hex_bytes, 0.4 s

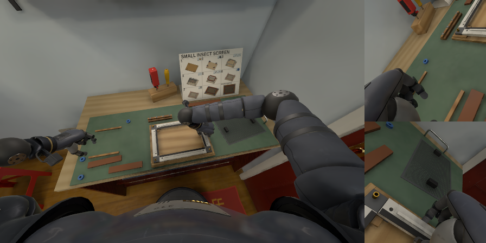R 119 592 338, 1 100 -1, 98 -1 20, 14, tips 15 27 124, 15 67 126, 6 45 63, -10 42 56, -22 42 51. L -405 498 212, 0 100 0, -30 0 -96, 24, tips 15 -20 125, 15 -74 126, 6 -44 74, -10 -40 66, -21 -39 60. Base. Head 0 55. Camera 1455, 0 82 57, 100 0 0

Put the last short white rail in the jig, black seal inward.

80480682180380C803FFF800800800800800800800800800800800800800800800800800800800800800BF2800800800800800800800800800800800800800800800800800800800800
